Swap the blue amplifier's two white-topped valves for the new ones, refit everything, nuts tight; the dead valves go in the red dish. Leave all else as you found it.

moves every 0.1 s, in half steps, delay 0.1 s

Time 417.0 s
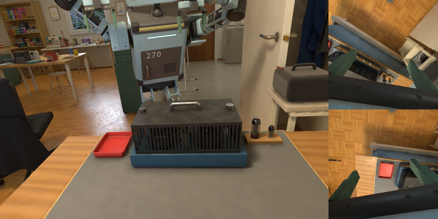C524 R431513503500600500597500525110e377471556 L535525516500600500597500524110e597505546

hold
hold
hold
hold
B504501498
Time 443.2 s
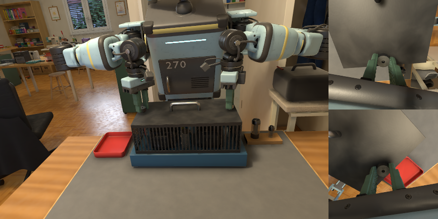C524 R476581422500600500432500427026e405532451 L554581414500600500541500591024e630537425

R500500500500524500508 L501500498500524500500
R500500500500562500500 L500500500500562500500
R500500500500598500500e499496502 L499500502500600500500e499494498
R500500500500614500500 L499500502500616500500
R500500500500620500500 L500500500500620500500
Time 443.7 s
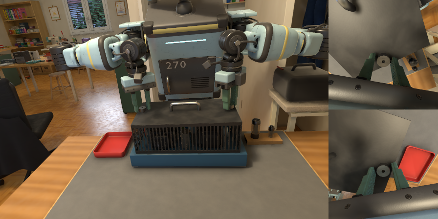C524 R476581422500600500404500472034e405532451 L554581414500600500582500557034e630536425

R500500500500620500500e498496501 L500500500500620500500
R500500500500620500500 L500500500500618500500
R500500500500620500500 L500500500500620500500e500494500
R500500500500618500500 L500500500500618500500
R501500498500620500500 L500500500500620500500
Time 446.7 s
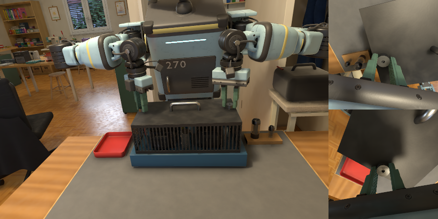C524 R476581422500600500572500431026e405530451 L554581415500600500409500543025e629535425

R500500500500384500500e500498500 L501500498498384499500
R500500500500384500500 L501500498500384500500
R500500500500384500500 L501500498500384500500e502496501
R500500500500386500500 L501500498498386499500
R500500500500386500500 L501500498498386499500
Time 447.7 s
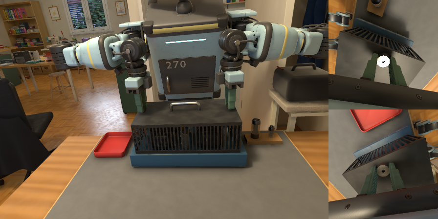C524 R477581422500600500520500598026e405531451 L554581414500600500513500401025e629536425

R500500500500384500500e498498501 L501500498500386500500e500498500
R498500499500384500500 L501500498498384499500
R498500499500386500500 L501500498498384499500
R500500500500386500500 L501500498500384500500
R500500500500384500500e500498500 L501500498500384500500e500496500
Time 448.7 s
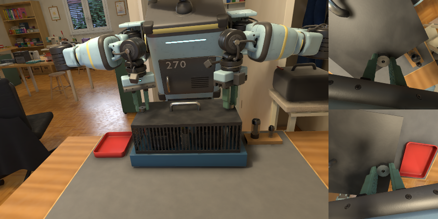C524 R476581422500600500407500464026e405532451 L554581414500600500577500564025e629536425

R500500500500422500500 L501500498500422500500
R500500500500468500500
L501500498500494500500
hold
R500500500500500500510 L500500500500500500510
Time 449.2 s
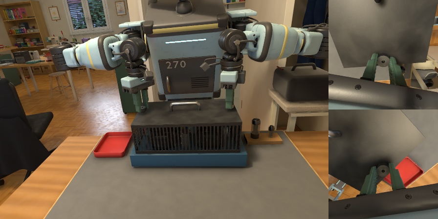C524 R476581422500600500432500427026e405532451 L554581414500600500541500591025e629536425

R500500500500508500508 L500500500500508500509
R500500500500520500500 L500500500500520500500
R500500500500552500500 L500502500500554500500
R500500500500592500500e500496500 L500500500500592500500
R500500500500614500500 L500500500500614500500
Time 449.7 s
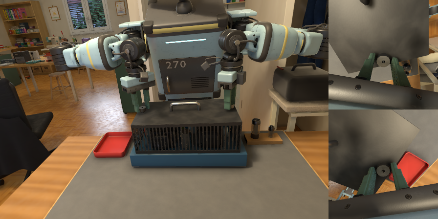C524 R476581422500600500414500448034e405532451 L554581414500600500565500576034e629536425

R500500500500620500500 L500500500500618500500
R500502500500620500500e500496500 L500500500500620500500e501496498
R501500498500620500500 L500500500500620500500
R500498500500620500500 L500500500501620498500
R500498500500620500500e500496500 L500500500501620498500e498496499
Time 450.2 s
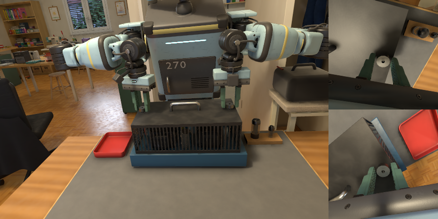C524 R476581422500600499415500553034e405531451 L554581414500600500597500478034e630536425

R500502500502620501500 L500500500502620501500
R498500499500620500500 L500500500502620501500
R500500500500620500500e500498500 L500502500500620500500
R500500500500618500500 L500500500500620500500
R500500500500620500500 L500500500500620500500e500494500
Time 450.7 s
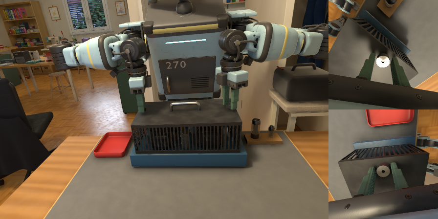C524 R476581422500600500509500600034e405531451 L554581414500600500524500403034e629536425

R500500500500620500500 L500500500500620500500
R500500500500620500500e500494500 L500498500500620500500
R500500500501618498500 L500500500500618500500
R500500500500620500500 L500500500500620500500
R500502500502620501500e498498499 L500500500500620500500e500496500
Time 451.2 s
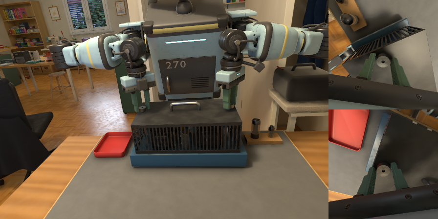C524 R476581422500600500593500537034e405530451 L554581414500600500424500435034e630536425

R500500500500620500500 L500500500500620500500
R500498500500618500500 L500500500500618500500
R500500500500618500500e500496500 L500500500500618500500
R500500500500620500500 L500500500500620500500
R500500500500620500500 L500500500500620500500e500494500
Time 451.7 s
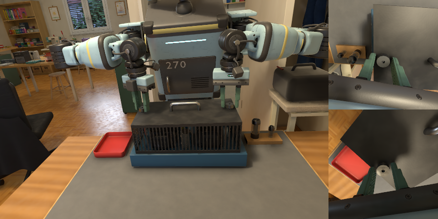C524 R476581422500600500575500434034e405530451 L554581414500600500408500539034e629536425

R500500500500618500500 L500500500500616500500
R500500500500580500500 L500500500500580500500
R500500500500534500500
L501500498500506500500
hold
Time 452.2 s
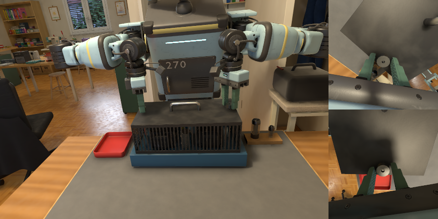C524 R476581422500600500515500401034e405530451 L554581414500600500454500589034e630535425

L500500500
R500500500500496500466 L500500500500496500466
R500500500500462500500 L500500500500462500500
R500500500500418500500e500496500 L500500500500416500500
R500500500500390500500 L501500498500390500500
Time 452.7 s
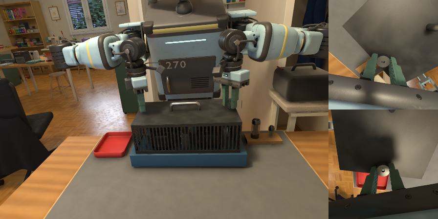C524 R476581422500600500534500406024e405530451 L554581414500600500438500578026e629535425

R500500500500384500500 L501500498500386500500e500496500
R500500500500386500500 L501500498500386500500
R500500500500384500500 L501500498500384500500
R500500500500384500500e500498500 L501500498500384500500
R500500500500384500500 L501500498500384500500
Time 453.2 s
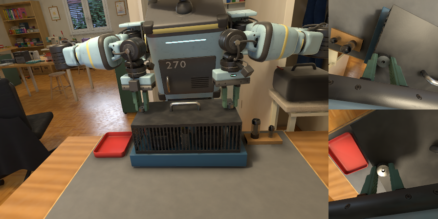C524 R476581422500600500599500484024e405531451 L554581414500600500401500484026e629536425

R500500500500384500500 L501500498500384500500e500496500
R499500502500384500500 L501500498498384499500
R499500502500386500500e498500501 L501500498498384499500
R500500500500384500500 L501500498500384500500
R498500499500384500500 L501500498500384500500e500498500
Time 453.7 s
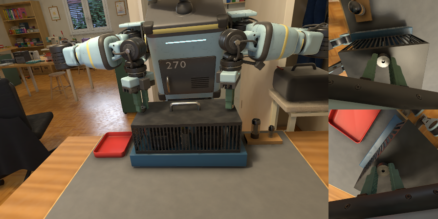C524 R477581422500600500562500579024e405531451 L554581414500600500467500406026e630536425

R498500499500384500500 L501500498498384499500
R498500499500384500500e499498502 L501500498498382499500
R498500499500386500500 L501500498500384500500
R498500499500386500500 L501500498500386500500
R498500499500384500500 L501500498501384498500
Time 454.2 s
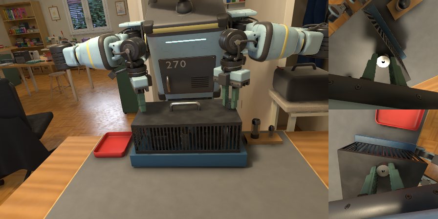C524 R477581422500600500461500592024e405531451 L554581414499600500567500425026e630535425

R498500499500384500500e498498499 L501500498500384500500e498496499
R498500499500384500500 L501500498498384499500
R499500498500384500500 L501500498498386499500
R501500498500384500500e500498500 L500498500500384500500
R501498498498386499500 L500498500500384500500
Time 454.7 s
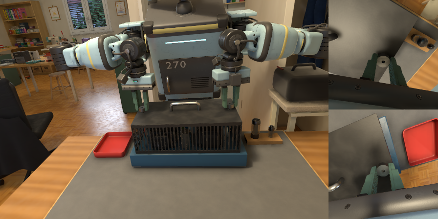C524 R476581422500600500400500510024e405532451 L554581414500600500598500522026e629536425

R500496500498384499500 L500496500500384500500e498494499
R500496500500384500500 L500496500500384500500
R500496500500414500500 L501496498500414500500
R500498500500460500500 L500500500500460500500
hold
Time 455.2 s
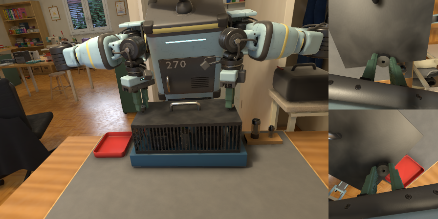C524 R476580422500600500431500428024e405532451 L554580414500600500542500591026e629536425

hold
R501498498 L500496500
R497480497 L502482499
R487464494500506500500 L508466494500506500500
R456464479500530500500 L527464481500532500500
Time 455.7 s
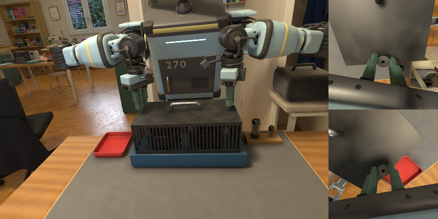C524 R476577422500600500432500427024e405531451 L554578414500600500542500591026e629535425

R429482465500554500500e464486537 L543474469500562500500
R421512462500558500500e466498538 L553494461500578500500
R427536464500550500500 L559510457500584500500e538502526
R434560468500556500500 L558530459500584500500e536508527
R439576472499574502500 L552548463500582500500e532516526
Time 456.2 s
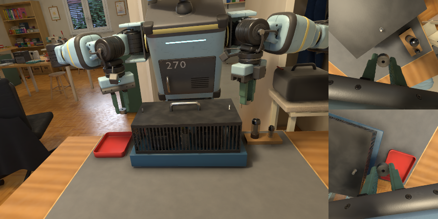C524 R458579413501600500407501464024e398530459 L566575405499600500586500550026e637533429

R443588475499580502500 L544562469501586498500
R445590474498576501500 L537564473499594498500
R447586474498570501500 L535564473498598499500
R449584477500566500500 L537568473500600500500
R452584478500566500500 L541572473500598500500e513514514
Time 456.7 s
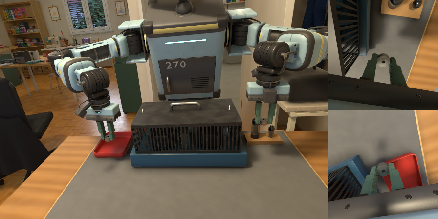C524 R443602406500600500405500532024e394539465 L577592396500600500595500469026e643539435

R454582478499568502500 L541574473500598500500
R461574482498562501500 L539570472500598500500
R472564488498536499500 L537568473500600500500
R481552492500512500500e506514495 L535564475500598500500
R491536495 L531560480500588500500
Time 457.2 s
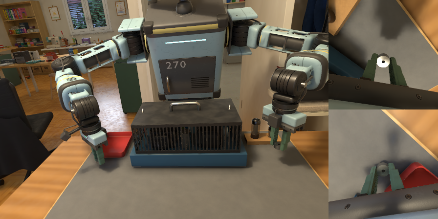C524 R433622402500600500431500572024e395547466 L587611389500600500534501406026e646544438

R499522498 L523556484498570499500
L516550488498540499500e494510498
R501506502 L510544493500514500500
L506532493
L502522499
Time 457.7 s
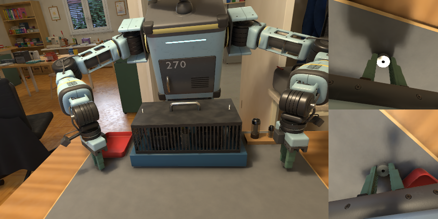C524 R432625401500600500431500572024e396548465 L592625385500600500493500400026e644548438

L501510498
hold
hold
R501500498500500500500 L501500498
hold
hold
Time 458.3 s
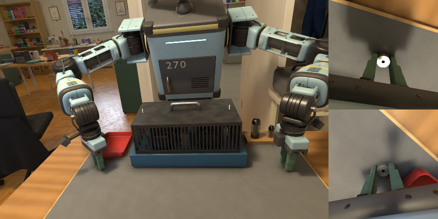C524 R432625401500600500431500573024e396548465 L592626385500600500492500400026e644550438

R500500500
R500500500500500500526 L500502500500500500525
hold
hold
hold
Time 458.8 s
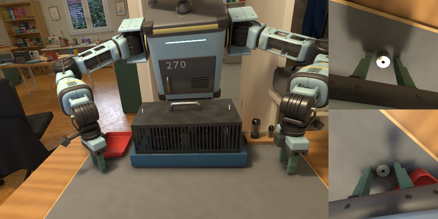C524 R432625401500600500431500573050e396548466 L592626385500600500492500400051e644550438

L500498500
R501490502 L498486501
R501474504 L497470503
R501446511 L488444505
R502424521 L476418510
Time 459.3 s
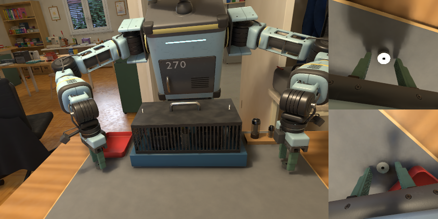C524 R433622402500600500431500573050e395547466 L592622385500600500493500400051e645549438

R502410536 L462404516
R502410549 L452406521e494464486
R505412556 L444408521500502500500e489464482
R505412556 L441410522e481466478
R504414557 L439412524e474468474
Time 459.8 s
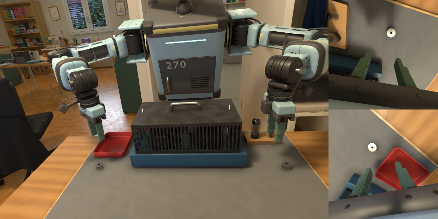C524 R434598413499600499431500572050e389539475 L581597390500600499492499400051e644540435

R505412560 L436412525502500501500e471468473
R505414560502500499500 L429424529e461470468
R504414557 L418436532502502501500
R505416556 L408452538
R506420552 L403462538
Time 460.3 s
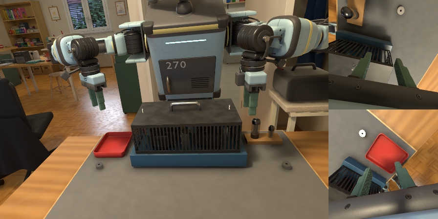C524 R435575429500600499431500572050e384531485 L561577398500600500491500400051e634532427

R504436543 L403472540
R502454530e497480518 L400474542500502500500e423482465
R500476515 L398480541e415478469
R500492506 L398484541
L403490540
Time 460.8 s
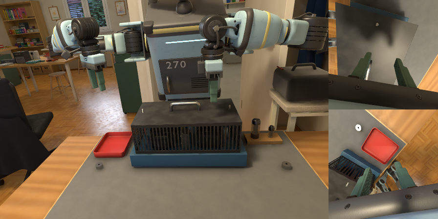C524 R435562438499600500431500572050e383526491 L535569410500600500490500401051e613527418

L405494539499502502500
L424496532
L446496522
L472498511
L491500504
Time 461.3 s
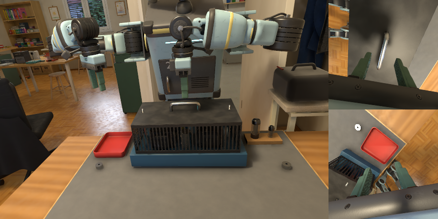C524 R435562438500600500431500572050e383526491 L515568419500600500489500401051e592525414

hold
hold
L502514501500500500485
L504530501
L506544500e506518500
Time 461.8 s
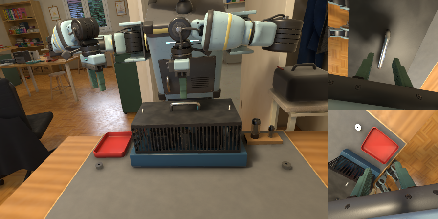C524 R436562438500600500431500572050e383526491 L515570419500600500489500401036e591526414

L506552500e508520500
L504546499
L504532499
R500500500 L502516499
L502504501
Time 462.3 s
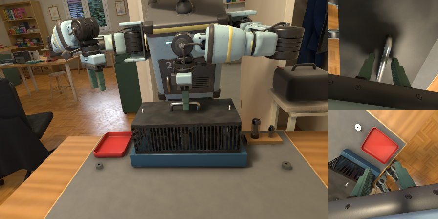C524 R436562438500600500431500572050e383526491 L516581419500600500489500401036e593531414

hold
hold
L500500500500500500464
hold
hold
hold
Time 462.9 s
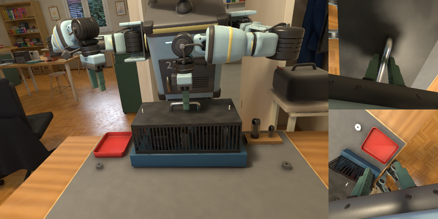C524 R436562438500600500431500572050e383526491 L517581419499600500489500401013e593532414

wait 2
L500498500
L500486500
L498470499
L498448499
L499428502
